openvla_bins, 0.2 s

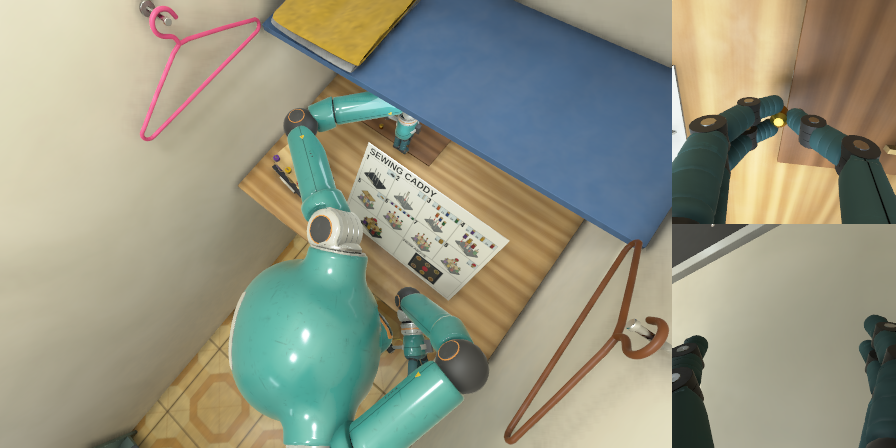R 212 429 856, 6 96 -29, 47 23 85, 126, tips 0 -75 146, 12 74 147, -12 74 147. L 228 -262 1122, 14 29 95, 57 -81 16, 3, tips 0 10 145, 12 -9 146, -12 -12 147. Base. Camera 1073, -13 -29 -95

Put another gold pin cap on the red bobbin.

128 128 128 128 128 128 255 128 128 128 128 128 128 128 128 128 91 137 119 125 121 103 0 128 128 128 128 128 128 128 128 128 128 128 128
